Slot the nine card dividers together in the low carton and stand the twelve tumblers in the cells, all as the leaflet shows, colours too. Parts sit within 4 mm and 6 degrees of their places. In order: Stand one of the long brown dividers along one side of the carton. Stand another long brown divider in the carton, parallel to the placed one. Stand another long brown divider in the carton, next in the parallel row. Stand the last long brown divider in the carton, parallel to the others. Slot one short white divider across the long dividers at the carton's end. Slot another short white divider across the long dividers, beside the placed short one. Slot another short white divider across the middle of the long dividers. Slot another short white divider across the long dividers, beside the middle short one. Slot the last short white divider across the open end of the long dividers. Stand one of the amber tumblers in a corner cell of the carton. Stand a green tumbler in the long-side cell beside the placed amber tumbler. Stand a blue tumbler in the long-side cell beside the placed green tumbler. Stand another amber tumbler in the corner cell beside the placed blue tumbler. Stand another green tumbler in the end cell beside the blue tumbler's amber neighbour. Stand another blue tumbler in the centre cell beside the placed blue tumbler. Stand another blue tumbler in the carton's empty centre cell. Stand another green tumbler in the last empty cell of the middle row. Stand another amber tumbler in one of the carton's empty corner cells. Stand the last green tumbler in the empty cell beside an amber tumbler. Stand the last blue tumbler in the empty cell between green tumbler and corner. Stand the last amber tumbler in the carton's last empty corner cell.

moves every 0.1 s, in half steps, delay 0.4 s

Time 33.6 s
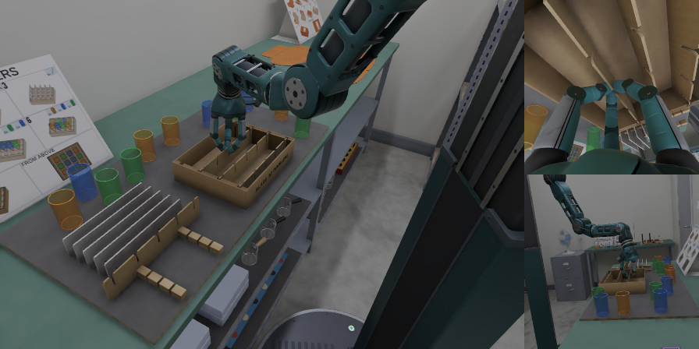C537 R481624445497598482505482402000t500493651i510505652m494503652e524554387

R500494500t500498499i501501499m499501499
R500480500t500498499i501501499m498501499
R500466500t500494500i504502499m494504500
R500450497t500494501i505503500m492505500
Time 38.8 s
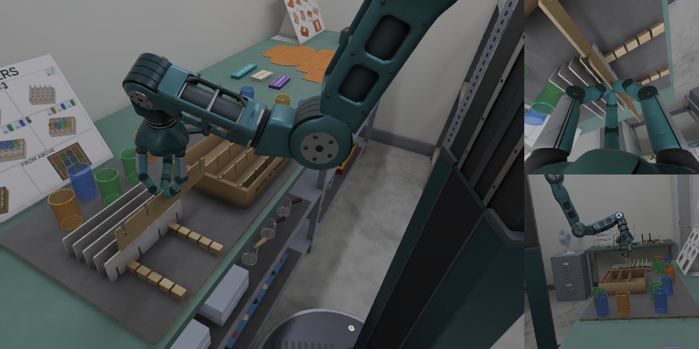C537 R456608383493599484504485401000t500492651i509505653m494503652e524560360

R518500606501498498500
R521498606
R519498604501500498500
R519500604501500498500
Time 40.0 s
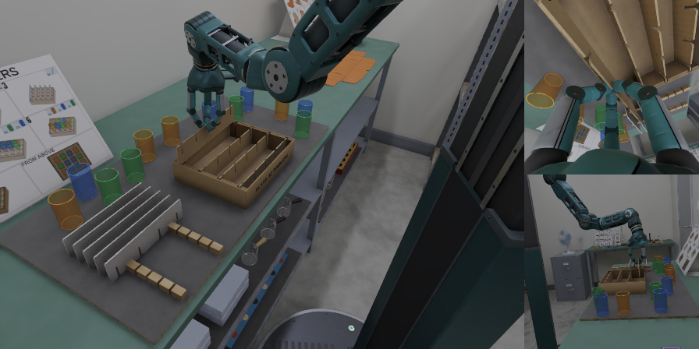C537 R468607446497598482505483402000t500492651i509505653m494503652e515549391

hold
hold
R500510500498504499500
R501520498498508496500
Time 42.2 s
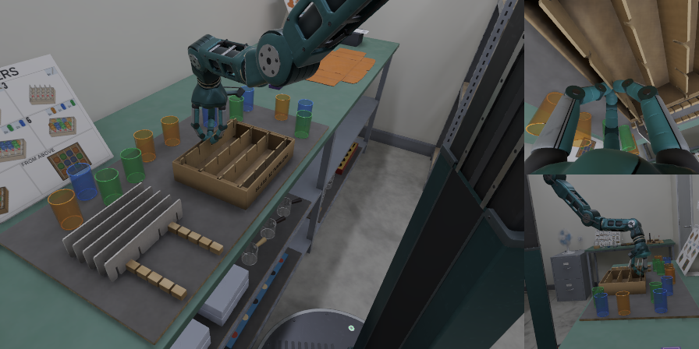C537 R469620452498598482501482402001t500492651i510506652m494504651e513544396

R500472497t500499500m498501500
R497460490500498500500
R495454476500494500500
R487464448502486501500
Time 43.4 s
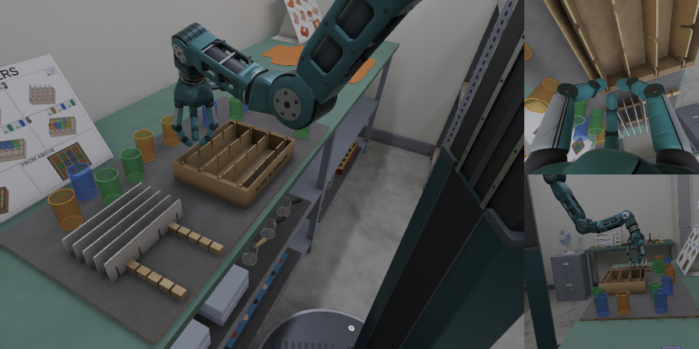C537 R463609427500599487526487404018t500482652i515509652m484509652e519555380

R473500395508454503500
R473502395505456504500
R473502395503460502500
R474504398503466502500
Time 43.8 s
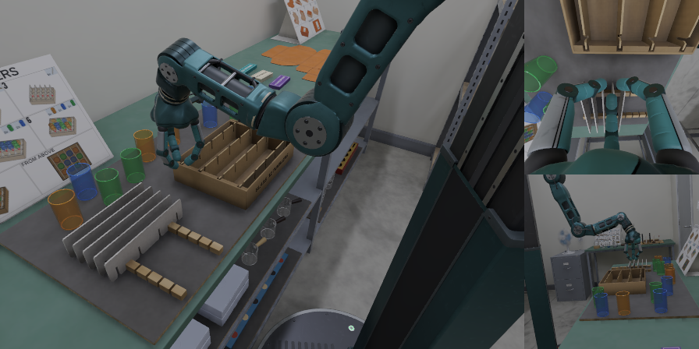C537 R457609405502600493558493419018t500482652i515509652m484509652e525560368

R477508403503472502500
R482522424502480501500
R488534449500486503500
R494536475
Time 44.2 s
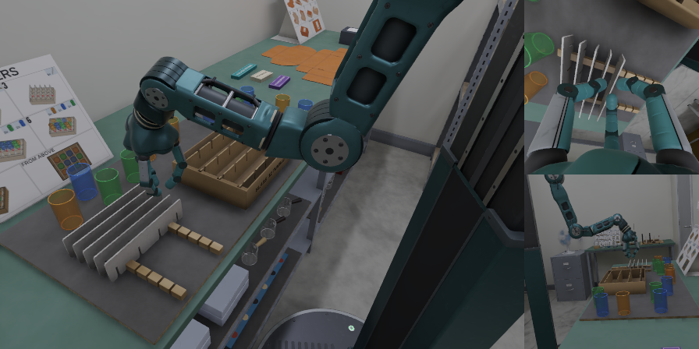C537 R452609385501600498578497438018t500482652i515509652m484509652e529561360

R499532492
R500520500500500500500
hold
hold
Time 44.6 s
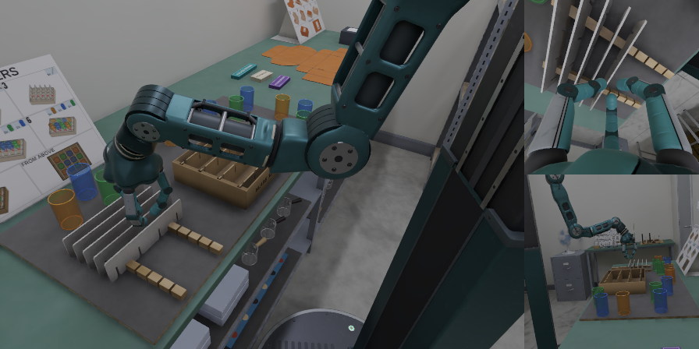C537 R448614367500600501588500452018t500482652i515509652m484509652e529562356

hold
hold
R502512501
R502526501
R502528501
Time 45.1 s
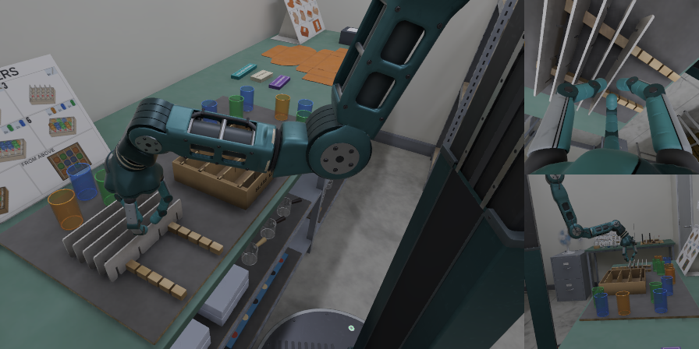C537 R448618367500600501588500453018t500482652i515509652m484509652e529562356

R500522500t500503500i498499500m502499500
R501516498t500505500i496498500m504498500
R501510498t500505500
Rt500505500i496498500m504498500
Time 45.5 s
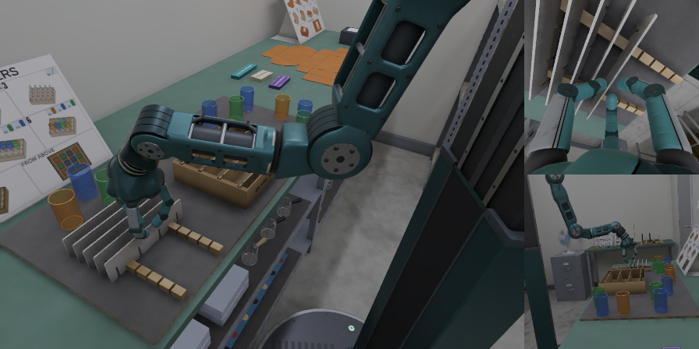C537 R448621367500600501588500453018t500482652i515509652m484509652e529562356

Rt500505500i496498500m504498500
Rt500505500i496498500m504498500
Rt500500499i495497500m502499500
R500498500t500499499i495497499m500500499
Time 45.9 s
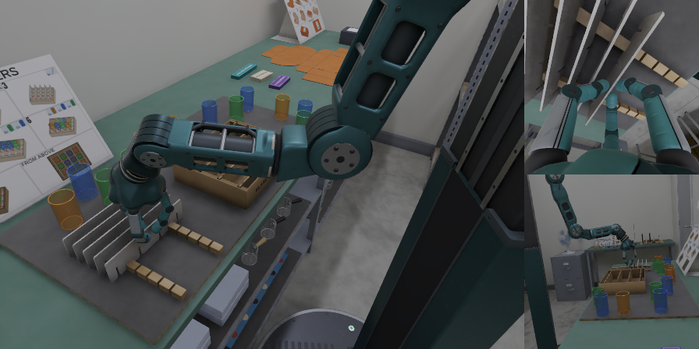C537 R448624367500600501588500453010t500487653i512507652m487507652e530562356

R500484500i494496499
R500466500t500507498i496497497m505497498
R502450501t500512495i491495494m511494495
R504442505500502500500t500517492i486492490m516491491
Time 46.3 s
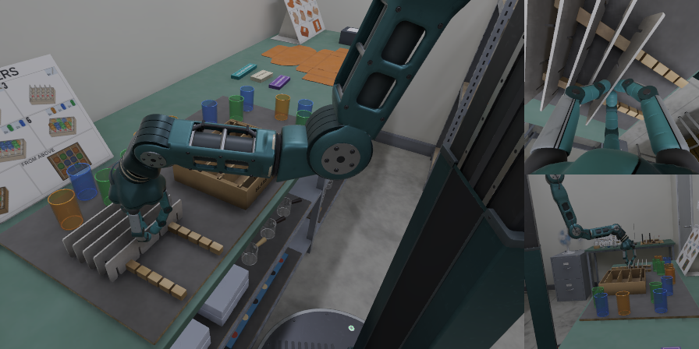C537 R448624367500600501588500453006t500488653i510506654m489506653e530562356

R512446524500512500500i486491490
R525458546498526499500i486491490
R539472572498536499500t500514492i487491490
R546482589500542500500i487491491
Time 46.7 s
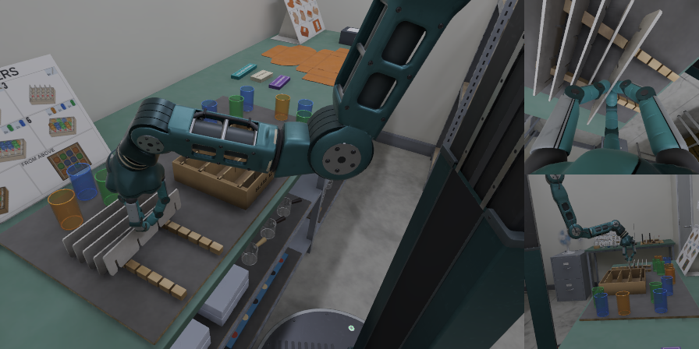C537 R448616367500600501588501452001t500489653i507504652m492504652e530562356

R551490596500542500500i487491491m513492491
R553494597501542498500i488491491m512492491
R552498594501544498500i488491491m512491491
R549500592501546498500i488491492m512491492
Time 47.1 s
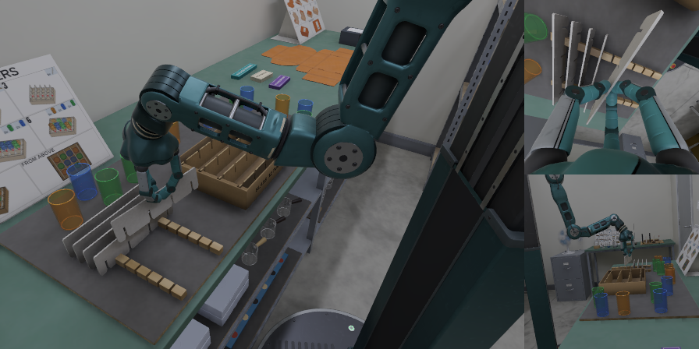C537 R455608379500600500576500435001t500490653i506504652m493504651e532562358

R547500588501550498500i488491492m512491492
R545500586501552498500i488490492m512491492
R545500586503554500500i488490492m512491492
R547500588503554500500i488490491m512491491
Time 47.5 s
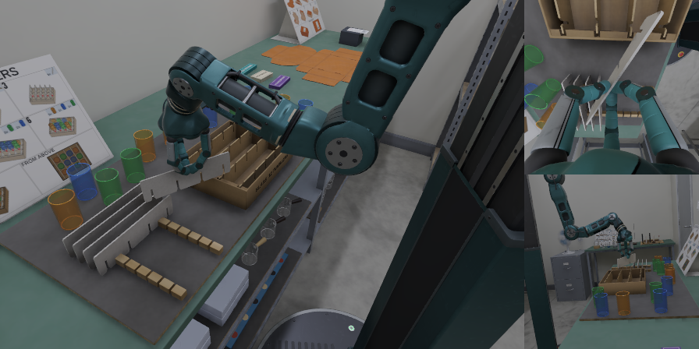C537 R466607400499600499551500414000t500490653i506504652m493504651e535563360

R549500589501554498500i489490491m512490491
R549500592501554498500t500515492i489490491m512490491
R549500594501550498500i489490492m511490492
R551500598501546498500i489489492m511490492
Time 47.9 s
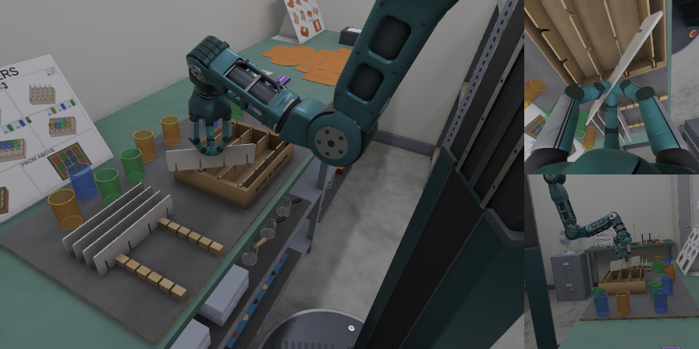C537 R476607418499600500514500401000t500490653i506504652m493504651e534562365

R553498597501540498500i489489492m511490492
R551498596501534498500i489489491m511490491
R547498588501524498500i489489491m511489491
R541498576503516500500i490489491m511489491
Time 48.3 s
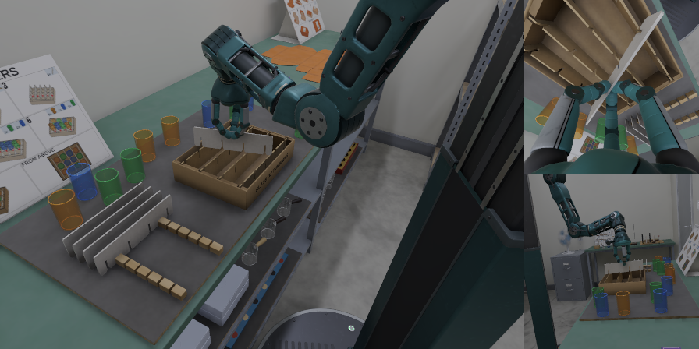C537 R487607439500600500476499403000t500490653i506504652m493504651e529560374

R531500556i490489492m511489492
R521500536i490489492m511489492
R510500517i490489492m511489492
R502498504500500500500i490489492m511489491
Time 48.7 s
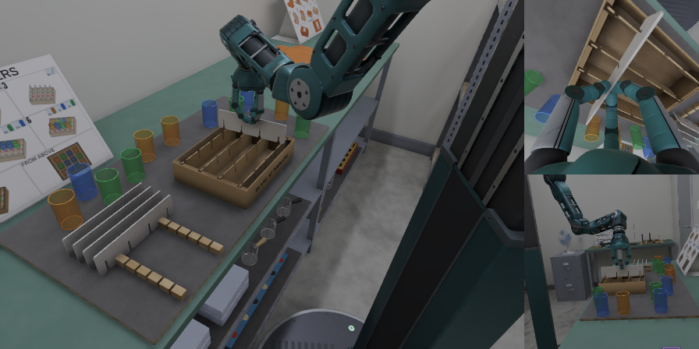C537 R498607458500600499455500411000t500490653i506504652m493504651e526555387

Ri491489493m511489492
Ri491489493m511489492
Ri491489493m510489492
Ri491488493m510489492
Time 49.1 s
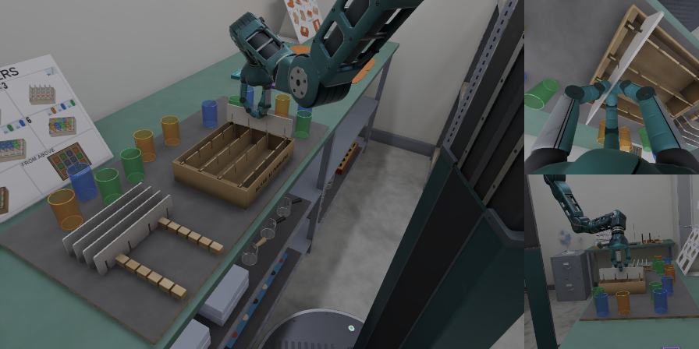C537 R501607465500600500453500412000t500490653i506504652m493504651e527552393

Ri491488493m510489492
Ri491488493m510489492
R500502500503502500500i491488493m510489492
R500510500508502499500i491488493m510489492
R500518500511502498500i492488493m510489492
R500524500508502499500i492488493m510488492
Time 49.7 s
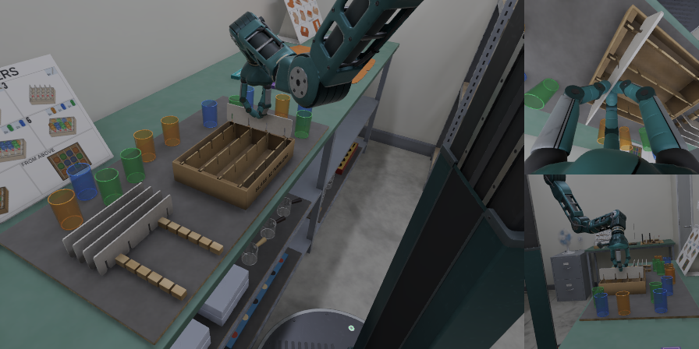C537 R501607465500600500453500412001t500490653i507504652m493504651e527552393

R501526498i492488493m510488492
R500530500i492488493m510488492
R500536500i492488493m510488492
R500536500i492488493m509488492
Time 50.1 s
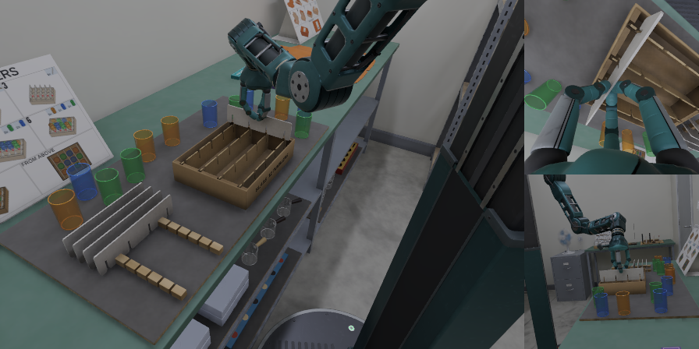C537 R501609465501600506452505413001t500490653i507504652m493504651e527553391

R500532500i492488493m509488492
R500518500i493488493m509488492
Ri493488493m509488492
Ri493488493m509488492
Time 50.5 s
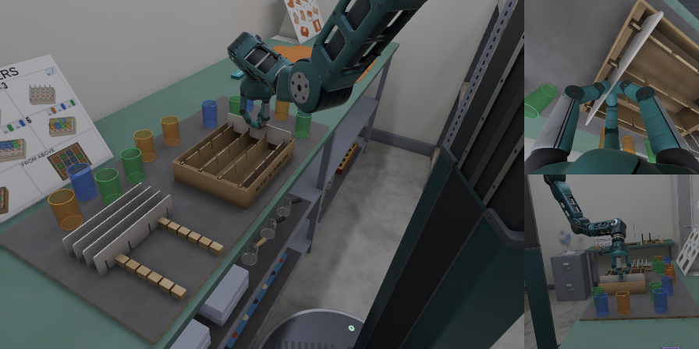C537 R502616465501600506451506413001t500490653i507504652m493504651e527553390

Ri493488493m509488492
Ri493488493m509488492
Ri493488493m509488492
Ri493488494m509488492
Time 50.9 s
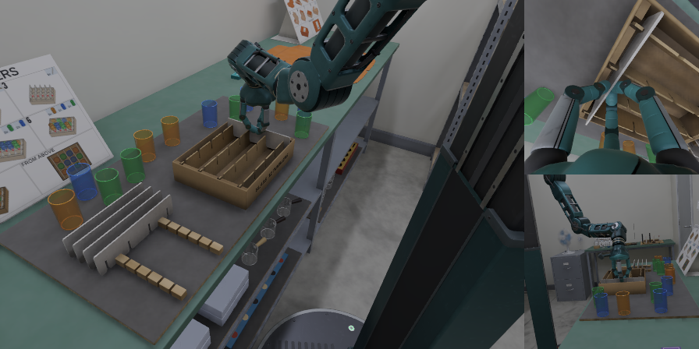C537 R502620465501600506451506413001t500490653i507504652m493504651e527553391

Ri493488494m509487492
Rt500512494i494493495m508492494
Rt500504498i498497498m502497498
R500498500t500499500i501500500m499500500
R500496500t500499500m499501500
Rt500499500i502501500m498501500
R500496500t500498500i502501500m498501500
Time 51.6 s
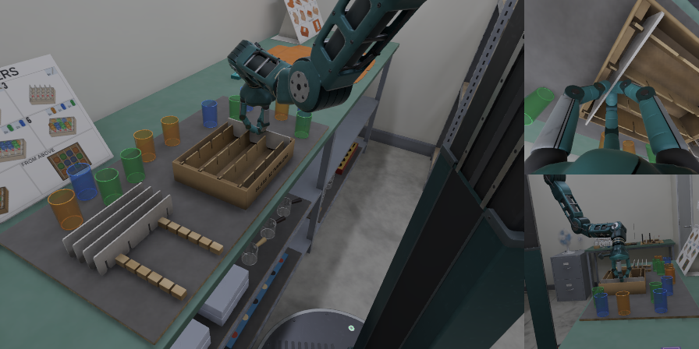C537 R502620465501600506451506413001t500490653i507504652m493504651e527553391

R500494500t500496499i506503500m495503500
R500482500t500496499i506503500m495503501
R498470493500498500500t500499499i503502500m497502501
R482462471500490500500t500498500i503502500m497502501
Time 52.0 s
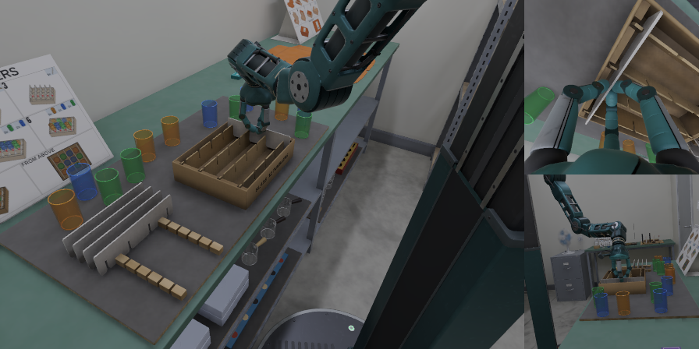C537 R502619465501600506451506413004t500487653i508505652m492505651e527553391

R466458445498478499500t500499500
R453470422498472499500
R444484411498468499500
R441494406498462499500
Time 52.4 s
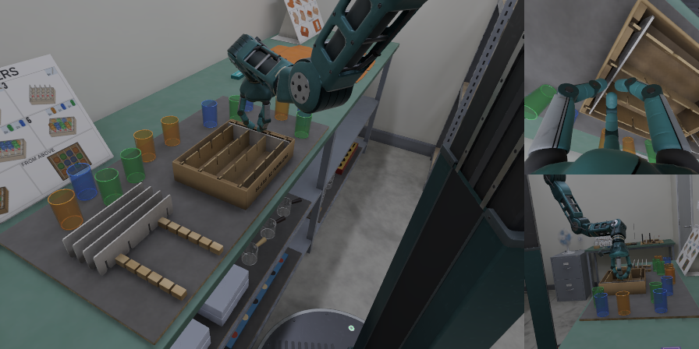C537 R501615465501600506452506413014t500483652i513508652m487507652e527554390

R441498408498456499500
R441502408496452499500
R441502408496450499500
R442500407497448500500
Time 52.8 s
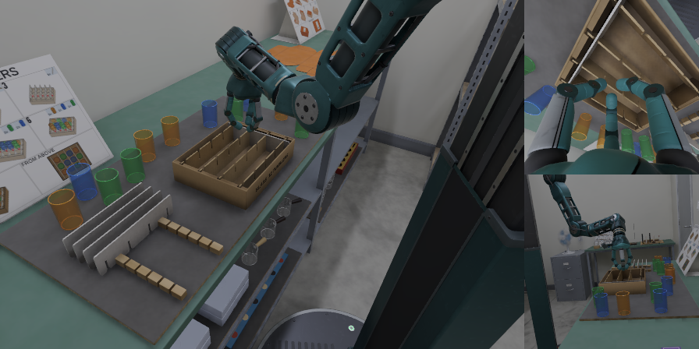C537 R492609450500600506470506405018t500482652i515509652m485509652e529558379

R442500407497446500500
R443500410497444498500
R443500410497446498500
R441502408496446499500
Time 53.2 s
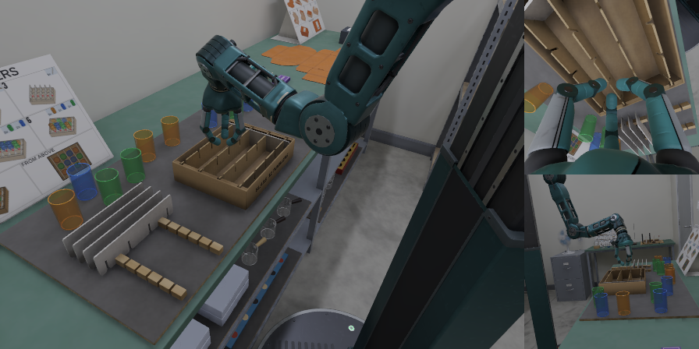C537 R481609432500600505499505400018t500482652i515509652m485509652e531561369

R441502408497448500500
R441500408497452500500
R439500407496454499500
R439504407496460499500
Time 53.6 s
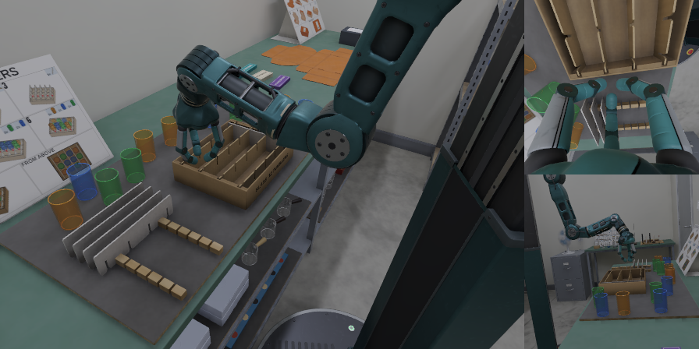C537 R467609410500600504543503410018t500482652i515509652m485509652e533562363

R443510410497466500500
R449522422497470500500
R461532436497474500500
R476534462497486500500
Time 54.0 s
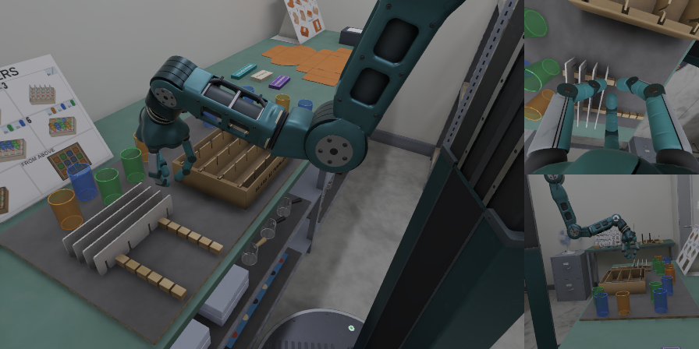C537 R454609390500600502573501432018t500482652i515509652m485509652e530562360

R491532486499496502500
R498518499
hold
hold
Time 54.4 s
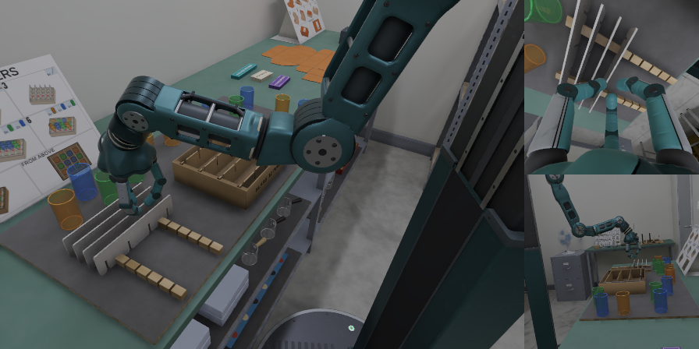C537 R443613372500600501587500451018t500482652i515509652m485509652e524560358

hold
hold
R500514500
R502526501
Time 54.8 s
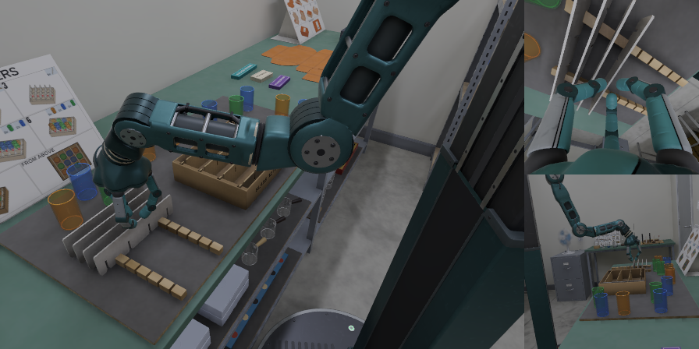C537 R442618371500600500588500452018t500482652i515509652m485509652e523560357

R503528500
R503522500t500503500i499499500m502499500
R501516498t500505500i497498500m504498500
R500510500t500505500
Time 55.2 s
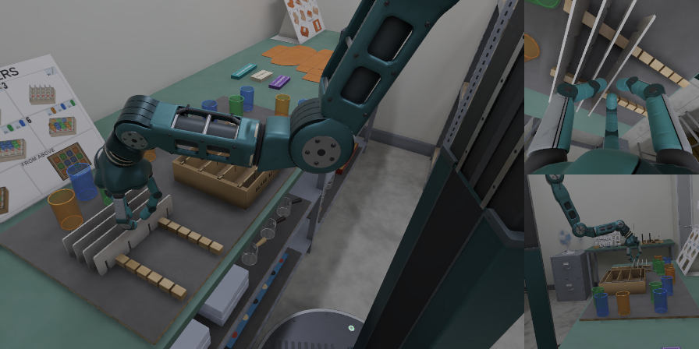C537 R442620371500600500588500452018t500482652i515509652m485509652e523560357

Rt500505500i496498500m504498500
Rt500505500i496498500m504498500
R500500500t500505500m504498500
Rt500500499i496498500m501500500
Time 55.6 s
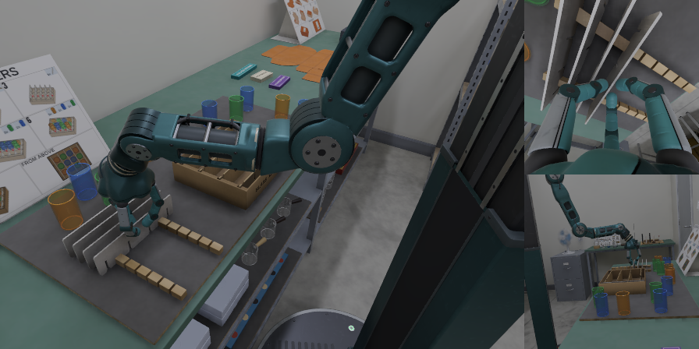C537 R442624371500600500588500452013t500486652i513508652m487507652e523560357

R500498500t500499499i495497500
R500484500m500500499
R500464500t500504499i497498498m504498498
R502448501t500509496i493496495m510494495
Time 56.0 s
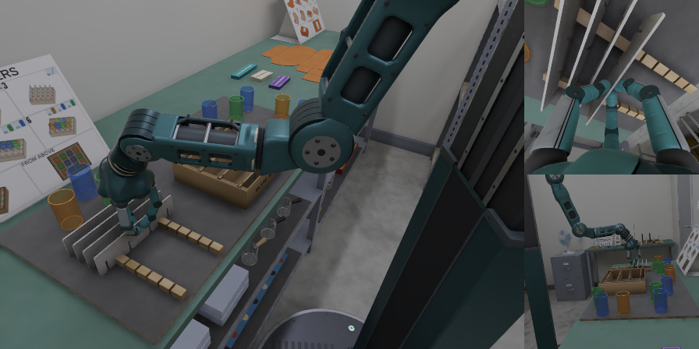C537 R442624371500600500588500452006t500489653i511506653m490506653e523560357

R505442504500502500500t500514493i488493491m515491491
R516448525500516500500t500514492i486491490m515491490
R531460548501534498500
R546474572501546498500t500514493i487492491m513492492
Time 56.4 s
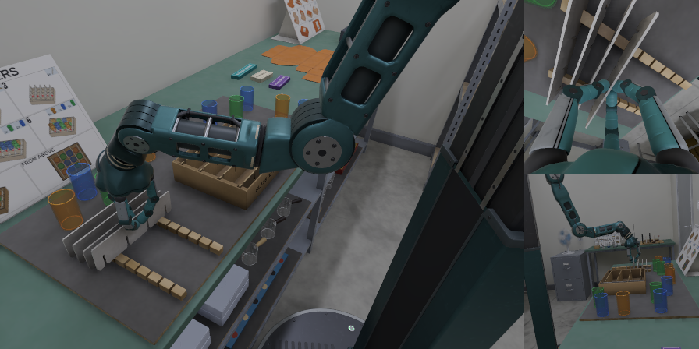C537 R442619371500600500588501452004t500488653i508504653m491505652e524560357

R554484585502552501500t500513493i487492491m512492492
R559492592502552501500i487492491m512492492
R561496593503548500500i488491491m512492492
R555498586503548500500i488491492m512492492
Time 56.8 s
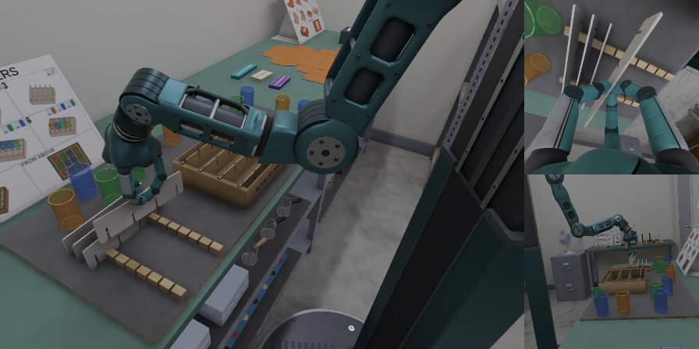C537 R447609378499600501579501438001t500489652i507504651m493504651e525561358

R550500580503550500500i488491492m512492492
R547500575504552501500i488491492m512491492
R545500574504554501500i488491492m512491492
R547500575503556500500i488491492m512491492
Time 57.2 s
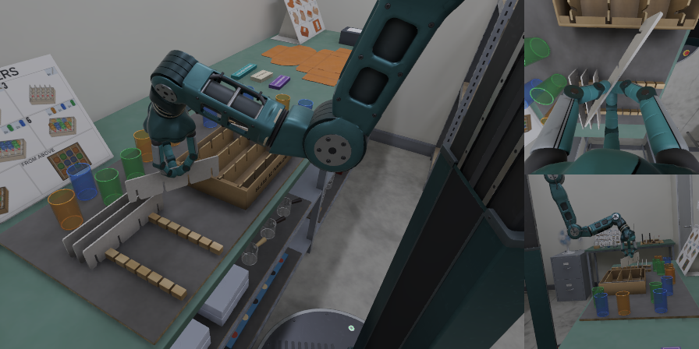C537 R458607395499600501554502416001t500489652i506504651m493504651e530562361

R548500576503556500500i489491492m512491492
R550500580503554500500i489490492m512491492
R555500584503554500500t500514493i489490492m512491492
R557498590504550501500i489490492m512491492
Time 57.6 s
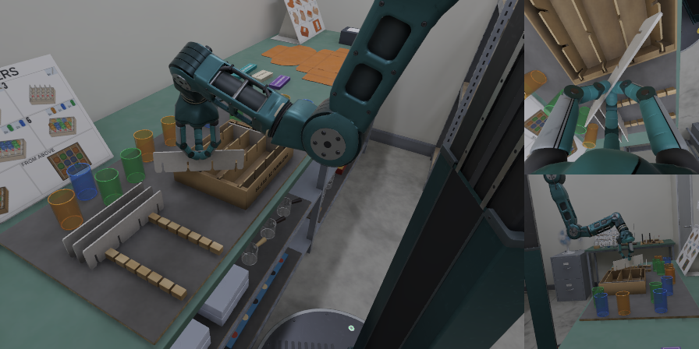C537 R470607414499600504513504401001t500489652i506504651m493504651e531562364

R559500592503544500500i489490492m511490492
R555500586502532501500i489490492m511490492
R550498577502522501500i489490492m511490492
R535498556i489489492m511490492
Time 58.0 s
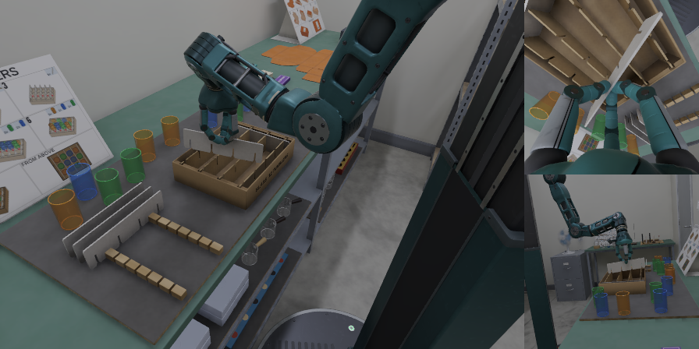C537 R481607432500600505472505404001t500489652i506504651m493504651e528560371

R524500535501504498500i490489492m511490492
R511500516i490489492m511490492
R504500505i490489492m511490492
Ri490489492m511490492
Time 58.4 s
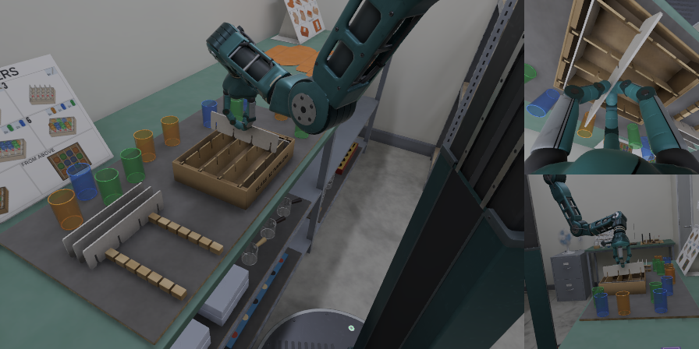C537 R493607449500600506452505413001t500489652i506504651m493504651e527557380

Ri490489492m511490492
Ri490489492m511489492
Ri490489492m511489492
Ri490489492m511489492
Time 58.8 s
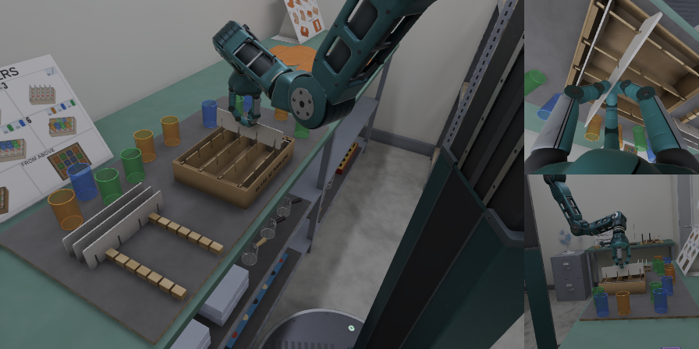C537 R495607453501600506451506413001t500489652i507504651m493504651e527557383

Ri490489492m510489492
R498502499t500514492i491489492m510489492
R498510499499500494500i491489492m510489492
R499520502497498490500i491489492m510489492
R499526502i491489492m510489492
R499530502i491488492m510489492
R500538500i491488492m510489492
R501542498i491488492m510489492
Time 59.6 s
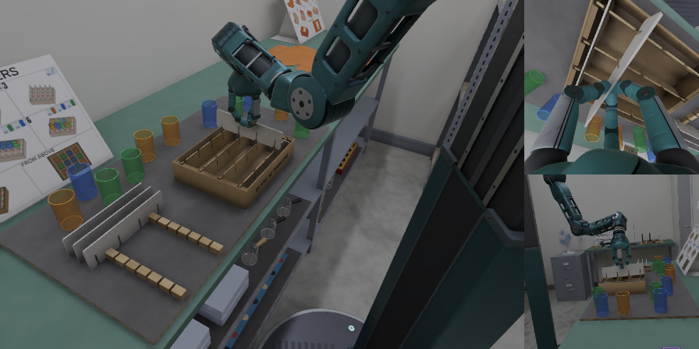C537 R495608453502600506451507413001t500489652i507504651m493504651e526556383

R501542498i491488492m510489492
R500536500i492488493m510489492
R500520500i492488493m509489492
R500506500i492488493m509489492
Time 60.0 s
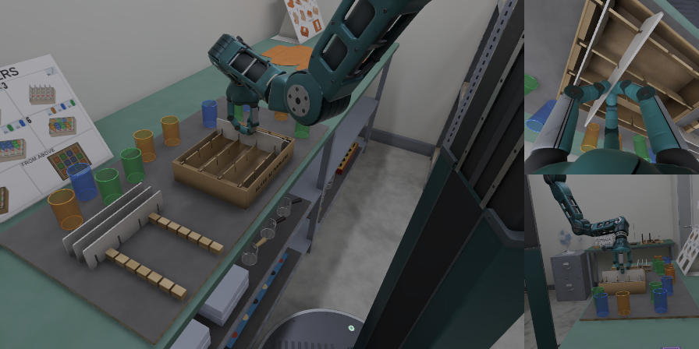C537 R494615453505600505452507412001t500490652i507504651m493504651e525556384

Ri492488493m509489492
Ri492488493m509489493
Ri492488493m509489493
Ri492488493m509489493
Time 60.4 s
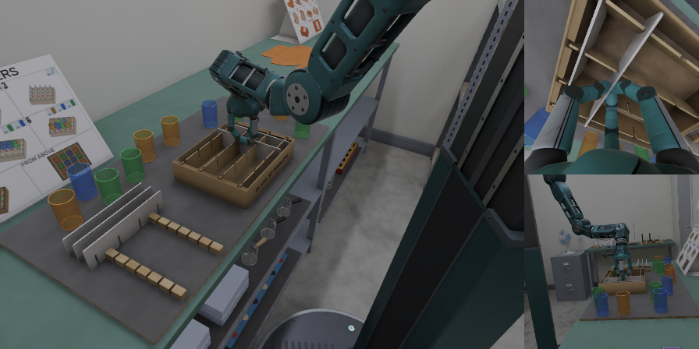C537 R495622453505600505452507412001t500490652i507504651m493504651e525555384

Ri492488493m509489493
Ri492488493m509489493
Rt500511494i493492495m507492495
Rt500504498i498497498m502497498
R500498500t500499500i501500500m499500500
Rt500499500i501501500m499501500
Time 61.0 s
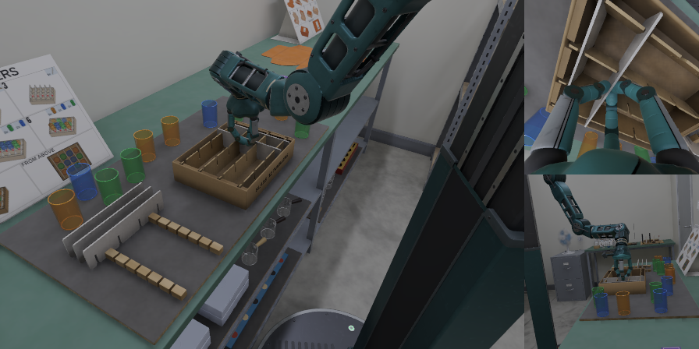C537 R495622453505600505452507412001t500489652i507504651m493504651e525555384

R500496500t500499500i502501500m498501500
R500496500t500498500i502501500m498501500
R500494500t500496499i504502500m496502500
R500482500
R498468499t500499499
R495454494498498499500t500499501i504502501m496502501
